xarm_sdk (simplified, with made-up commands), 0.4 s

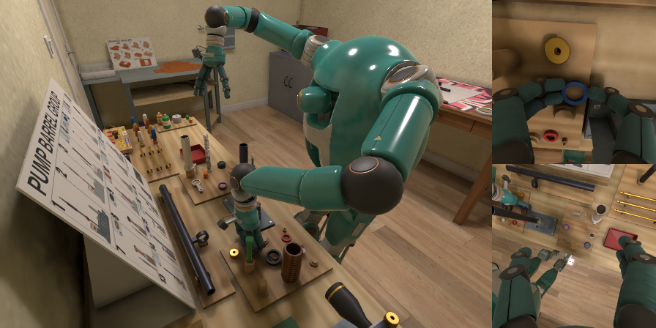R 453 -159 338, 18 30 -94, 57 -81 -15, 126, tips 0 -75 146, 12 74 146, -12 74 146. L 426 230 8, -1 3 -100, 27 -96 -4, 30, tips 0 26 129, 12 -20 129, -12 -23 130. Base. Camera 542 733 617, -19 -82 -54, -97 23 -1
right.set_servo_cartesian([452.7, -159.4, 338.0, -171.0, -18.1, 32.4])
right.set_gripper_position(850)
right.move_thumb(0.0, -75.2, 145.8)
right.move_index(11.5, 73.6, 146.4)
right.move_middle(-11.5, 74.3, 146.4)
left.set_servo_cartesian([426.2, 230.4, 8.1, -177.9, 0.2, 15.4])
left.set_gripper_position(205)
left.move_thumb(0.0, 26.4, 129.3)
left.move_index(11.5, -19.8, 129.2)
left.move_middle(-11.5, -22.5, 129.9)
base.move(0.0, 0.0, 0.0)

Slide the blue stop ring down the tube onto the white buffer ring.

right.set_servo_cartesian([452.8, -159.3, 337.8, -171.0, -18.1, 32.4])
right.set_gripper_position(772)
right.move_thumb(0.0, -64.7, 145.8)
right.move_index(11.5, 63.1, 146.4)
right.move_middle(-11.5, 63.8, 146.4)
left.set_servo_cartesian([426.1, 231.0, 14.3, -177.9, 0.2, 15.4])
left.set_gripper_position(101)
left.move_thumb(0.0, 20.5, 126.8)
left.move_index(11.5, -17.0, 128.4)
left.move_middle(-11.5, -16.6, 128.0)
base.move(-0.2, 0.1, 0.0)
